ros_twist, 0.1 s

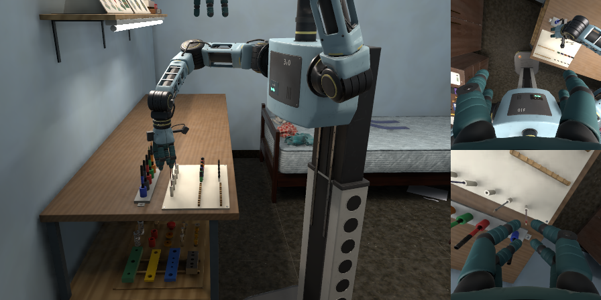R 457 -191 129, 0 -1 -100, -12 99 -1, 14, tips 19 -15 131, 19 15 131, -19 15 131, -19 -15 131. L 348 17 620, 0 0 -100, 0 -100 0, 112, tips 19 66 131, 19 -66 131, -19 -66 131, -19 66 131. Base. Camera 634 983 614, -30 -89 -35, -95 32 0

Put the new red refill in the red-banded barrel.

right_twist: {linear: {x: 0.000, y: 0.000, z: 0.000}, angular: {x: 0.00, y: 0.00, z: 0.00}}
right_gripper: {position: 0.014}
right_thumb: {thumb_x: 0.000, thumb_y: 0.000, thumb_z: 0.000}
right_index: {index_x: 0.000, index_y: 0.000, index_z: 0.000}
right_middle: {middle_x: 0.000, middle_y: 0.000, middle_z: 0.000}
right_ring: {ring_x: 0.000, ring_y: 0.000, ring_z: 0.000}
left_twist: {linear: {x: 0.000, y: 0.000, z: 0.000}, angular: {x: 0.00, y: 0.00, z: 0.00}}
left_gripper: {position: 0.112}
left_thumb: {thumb_x: 0.000, thumb_y: 0.000, thumb_z: 0.000}
left_index: {index_x: 0.000, index_y: 0.000, index_z: 0.000}
left_middle: {middle_x: 0.000, middle_y: 0.000, middle_z: 0.000}
left_ring: {ring_x: 0.000, ring_y: 0.000, ring_z: 0.000}
cmd_vel: {linear: {x: 0.000, y: 0.000}, angular: {z: 0.00}}
